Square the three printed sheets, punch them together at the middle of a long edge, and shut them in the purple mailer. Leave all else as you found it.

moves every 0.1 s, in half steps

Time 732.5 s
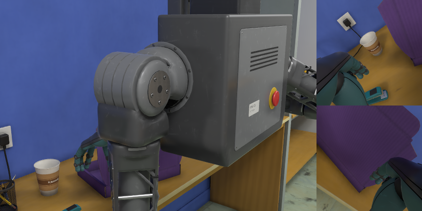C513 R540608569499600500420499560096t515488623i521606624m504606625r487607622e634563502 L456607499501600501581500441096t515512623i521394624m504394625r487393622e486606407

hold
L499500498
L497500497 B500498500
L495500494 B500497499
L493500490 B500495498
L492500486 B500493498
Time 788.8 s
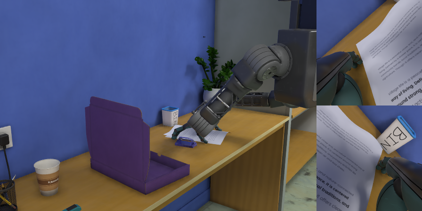C513 R567654742506599514412499547096t516464606i521630607m504630608r487631604e662591679 L541655691493599488589501454096t519537606i521370607m503370608r488369604e544599596

Ri501500500 L501512488499500498500t498497501
L500512487499492498500
L500512485497490499500t497497501
Rm500497502 L500512485497492499500
Rt500499500 Lt497499501i500502500m499504503
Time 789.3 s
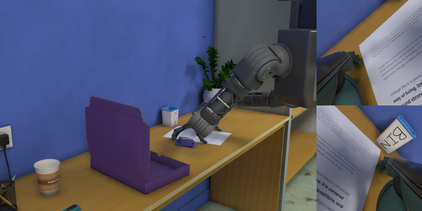C513 R567654742506599514412499547096t516464606i521630607m505630608r487631604e662591679 L541655690494599488591501458096t517536606i522370607m506370608r488369604e544600596

hold
Ri500499500 Lm498503502
Lm498503502
L502512495497502499500t499499500i499500500m497503502
Rt500501499m500497501 L504512498497506499500
L508512503499510498500i500499500
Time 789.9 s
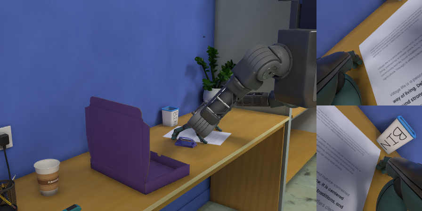C513 R566654742506599514412499547096t515463606i521630607m504630608r487631604e662591679 L541655690493599488590501457096t514537605i521371607m503371608r488369604e544600596

Rm500497502 L509510505499512498500t499499501m500502503
L509510505499506498500
Rt501499499 L507510501499494498500i501500501m503502502
L506510499499482498500t501500501
Ri501499501 L505510498499476498500m504502502
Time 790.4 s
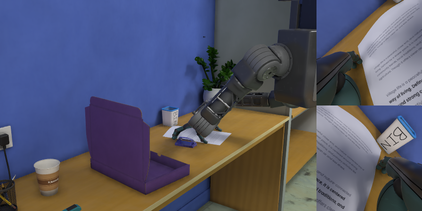C513 R566654742506599514412499547096t514464605i521630606m503630608r487631604e662591679 L542655691493599488591501458096t511537605i521369607m503369608r488369604e545600598

Lt504500500i500501501
Rt501499499 L502510495497502499500t505500500
L502510495497518499500t506500500i500501501m499504502
L502510495499524498500m500504502
Rm501497502 L501510493499518498500i501502501
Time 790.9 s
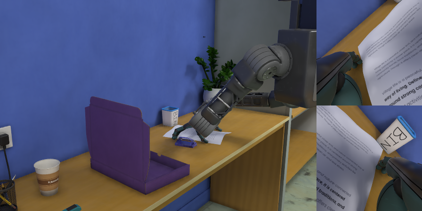C513 R566654742506599514412498547096t515463605i521630607m504630608r487631604e662591679 L542655692493599488590501456096t518538605i520370607m503369609r488369604e545600597

L502510490499504498500
L501512488499494498500t499499501
Ri501500501 L500512487499490498500t498499500
L500512485497490499500t498499501
Rt501499499
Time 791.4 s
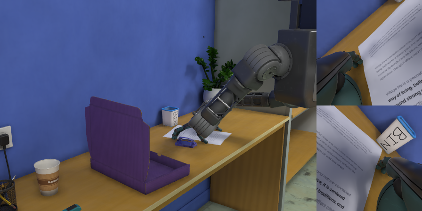C513 R567654742506599514412498547096t515463605i521630607m504630608r487631604e662591679 L542655691493599489590501457096t516537605i522370607m506369608r488369604e545600596

Li500501500m499504501
Lm498504501
Ri500499501 Lt499499500
Ri500498501 L501510493m498504502
R506508495m500497502 L500508491t498499501i499501501
R509500500 L499500489
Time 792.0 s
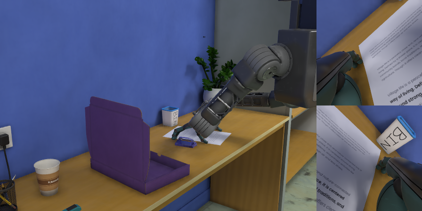C513 R567654742506599514412498547096t515463605i521630607m504630608r487631604e662591679 L541655690493599488591501459096t515537605i522371607m504370608r488369604e545600597

R511492504t500499499 L498492486e488494492
R509490505t500500501 L499492489m499502502
Rt500501501m500499500 Lt501500501i500499500m500499501
Ri500501499m500502499 Lm500497499
R498500501m500503498 Lm501497498
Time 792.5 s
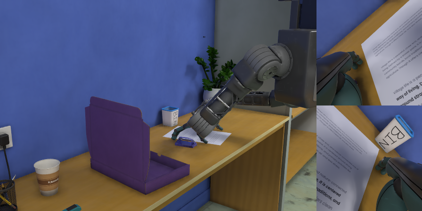C513 R568652742507599514412500547096t515463606i521629608m504628609r487631604e663591680 L541654689494599487591500459096t515537606i521370607m503372610r488369604e543599596

hold
hold
R501478502 L500478500
R501456502 L500456500
R501442502 L500442500
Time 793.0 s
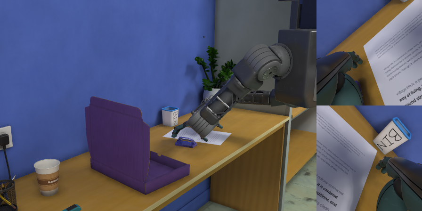C513 R568648742507599514412500547096t515464606i521630607m504630608r487631604e664591680 L541649688494599487591500459096t515537606i521370607m504370608r488369604e543599596

R503440501499498503500 L502444495502502499500
R512434501497490508500 L511436475504506498500
R522430501495482513500 L521428455505512498500
R532426503493476519500 L528422437508516499500e460486441
R534424502491472519500 L531422429510518498500
